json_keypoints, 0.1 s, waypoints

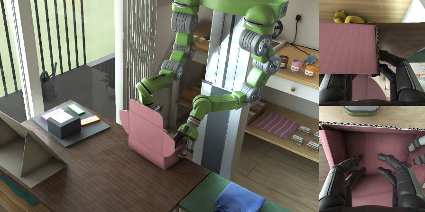R 506 -48 936, 1 19 -98, 2 98 19, 30, tips 18 -26 148, 18 21 147, -18 21 147, -18 -22 147. L 509 108 919, 65 0 -76, 3 100 2, 15, tips 18 11 144, 18 -21 145, -18 -12 144, -18 10 143. Base. Camera 1646 826 1968, -69 -51 -51, -62 79 5
{"right": {"points": [504.8, -71.5, 1053.6, 505.7, -73.0, 931.0, 506.8, -23.6, 940.7], "thumb": [18.4, -25.6, 148.2], "index": [18.4, 20.8, 146.8], "middle": [-18.4, 21.0, 146.8], "ring": [-18.4, -22.2, 147.4]}, "left": {"points": [430.1, 107.9, 1009.8, 509.1, 125.4, 919.5, 508.2, 90.1, 918.7], "thumb": [18.1, 10.7, 144.2], "index": [18.4, -20.6, 145.1], "middle": [-18.4, -12.4, 143.8], "ring": [-18.4, 10.2, 143.3]}, "base": [0.0, 0.0, 0.000]}

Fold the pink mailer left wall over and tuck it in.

{"right": {"points": [506.1, -70.3, 1101.2, 507.9, -54.8, 980.9, 508.4, -20.3, 990.7], "thumb": [18.4, -16.6, 147.2], "index": [18.4, 15.8, 146.8], "middle": [-18.4, 15.0, 146.8], "ring": [-18.4, -14.1, 146.2]}, "left": {"points": [428.8, 108.5, 1008.8, 508.5, 124.3, 918.9, 507.7, 91.6, 918.4], "thumb": [18.1, 6.9, 143.3], "index": [18.4, -19.6, 145.5], "middle": [-17.4, -6.5, 142.9], "ring": [-17.4, 7.5, 143.6]}, "base": [0.0, -0.1, 0.000]}
